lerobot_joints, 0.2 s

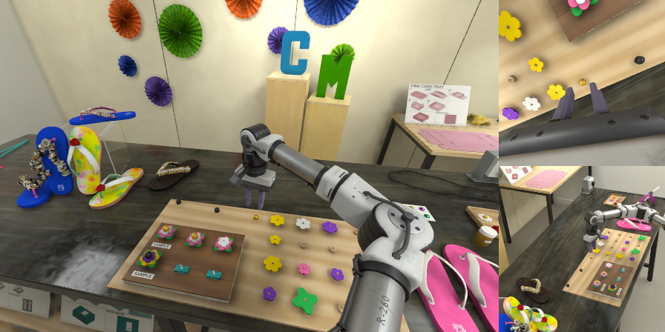R joints 24 94 -82 88 -86 99 -110, 762 195 85, -1 -1 -100, 8 100 -1, 30. Torso joints 640. Base. Camera 255 30 554, 80 29 -53, 34 -94 0
{"j1.pos": 23.6, "j2.pos": 94.4, "j3.pos": -81.7, "j4.pos": 88.1, "j5.pos": -85.5, "j6.pos": 98.9, "j7.pos": -110.1, "grip.pos": 27, "t1.pos": 640.0, "forward.pos": 0.0, "left.pos": 0.0, "turn_left.pos": 0.0}

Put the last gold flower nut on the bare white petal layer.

{"j1.pos": 23.6, "j2.pos": 93.1, "j3.pos": -83.0, "j4.pos": 87.0, "j5.pos": -87.4, "j6.pos": 97.4, "j7.pos": -117.0, "grip.pos": 27, "t1.pos": 639.9, "forward.pos": -0.1, "left.pos": -0.1, "turn_left.pos": 0.0}
